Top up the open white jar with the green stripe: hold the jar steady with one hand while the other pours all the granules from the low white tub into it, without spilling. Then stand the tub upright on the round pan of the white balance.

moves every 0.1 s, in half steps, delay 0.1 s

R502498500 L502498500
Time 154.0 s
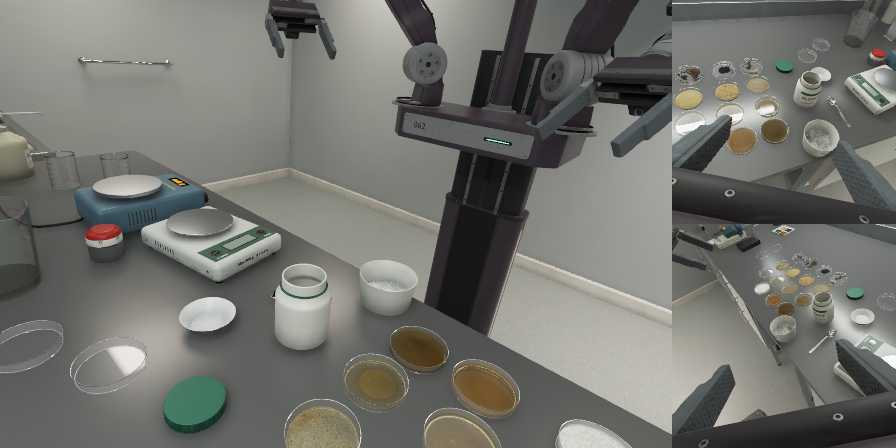C525 R485504479533559426408504461110e522444529 L583523379427563473469505595110e630436442

R504504496 L498502498
R509512487 L492506497
R517528472 L479514490500502502500
R525546455500498502500 L464522482
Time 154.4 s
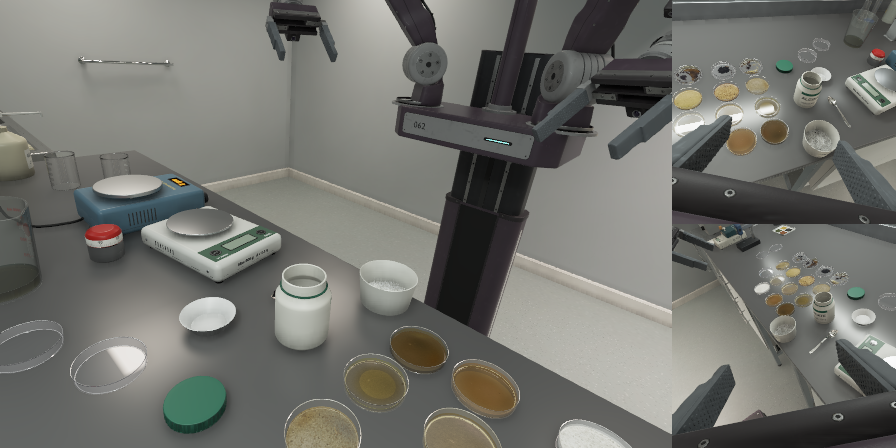C525 R486506477533559426408504461110e523444528 L581524378427563473469505595110e630436441

R532560440 L455530477500502502500
R535566432 L449534475500502504500
R539570431 L447536474500502504500
R539570433502498502500 L445536476500502504500
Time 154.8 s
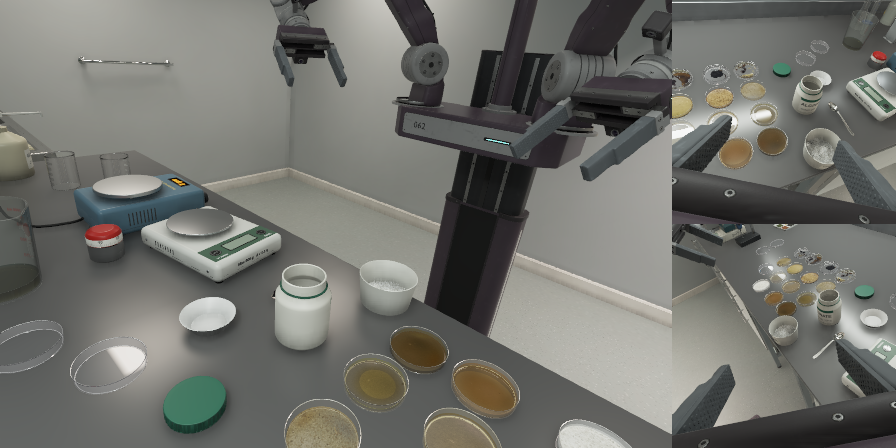C525 R493519464534559426408503460110e522444523 L571531373425561475471504596110e627440432

R537570434 L447534478500502504500
R537570432500498502500 L447534478498504504500
R539570433 L447536478
R539570433500500502500 L447536476500502502500
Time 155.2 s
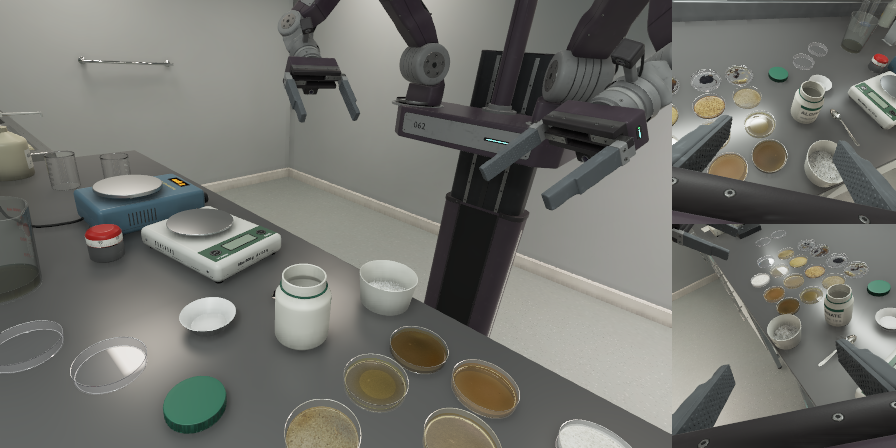C525 R500535449535560428409503458110e519448514 L559539368423560477474503596110e621446422

R537572434500500502500 L447536478500502504500
R537572434500500502500 L449536477500502504500
R537572434500500502500 L449538477500502504500
R537572434500498504500 L449538477498502504500
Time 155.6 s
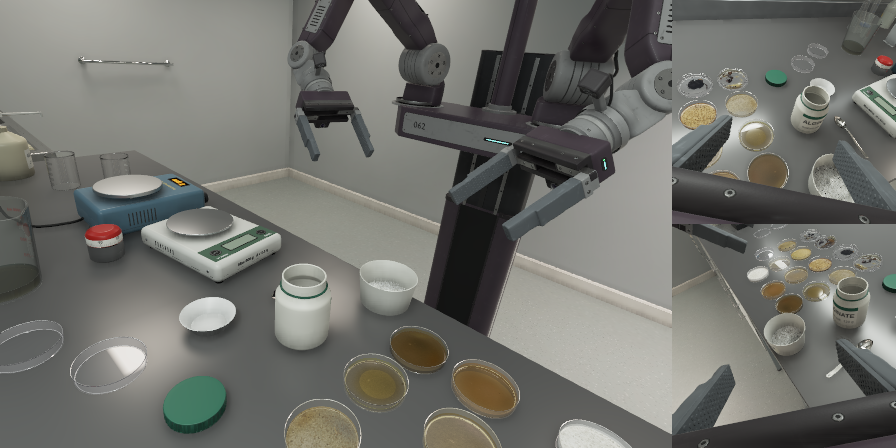C525 R508550434535560428409502458110e515455503 L547547362422558479476502597110e614455414

R535572434 L449538477498502504500
R535572434 L449538479500502504500
R535574434498500502500 L449540479500502504500
R535574436 L450542481500502504500
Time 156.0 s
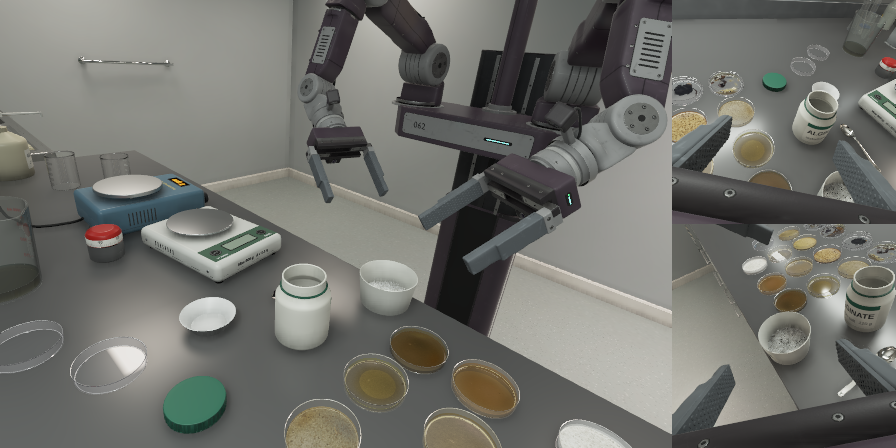C525 R516567420535561429410501456110e514467489 L536556358420556481478500597110e607466407

R532572440500500502500 L454542483498502502500
R528568445500500502500 L458540486498502502500
R521556457 L469532491500502502500
R513538474 L481522496
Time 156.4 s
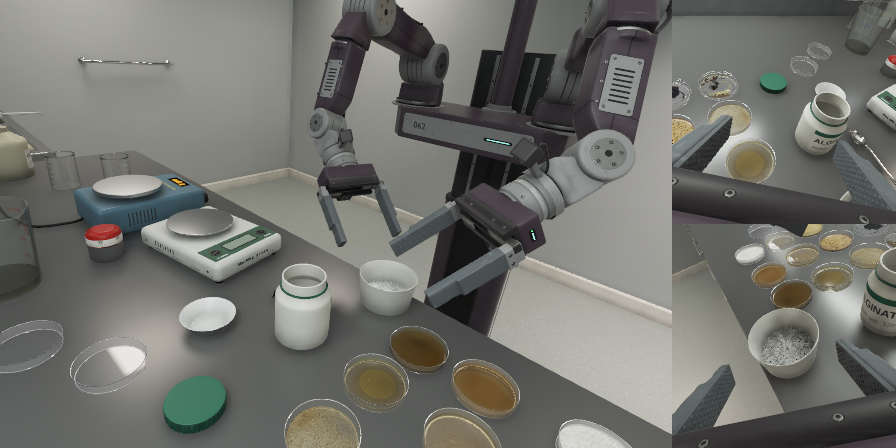C525 R523582407535562430410501455110e516481477 L526566354418555483480500598110e601478403

R507518489 L492512499498500502500
hold
hold
R500498502
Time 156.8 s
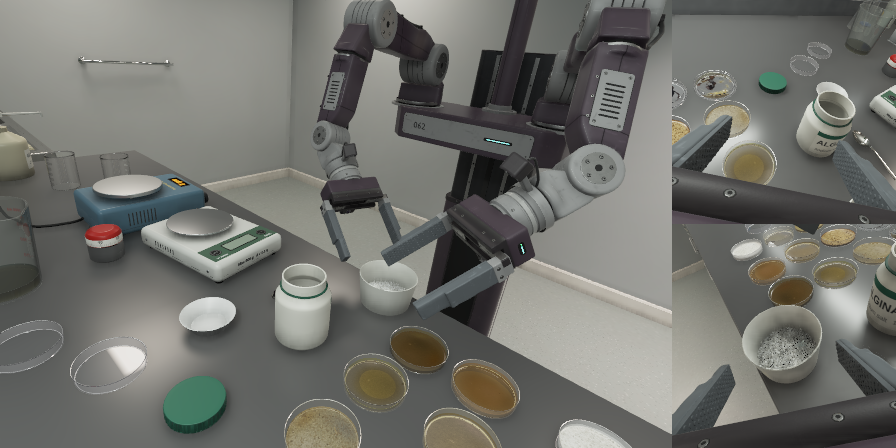C525 R524586404535562429410500456110e518486474 L524568353418554483480500598110e599483402

hold
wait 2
L502496504
R500496504
L500496504
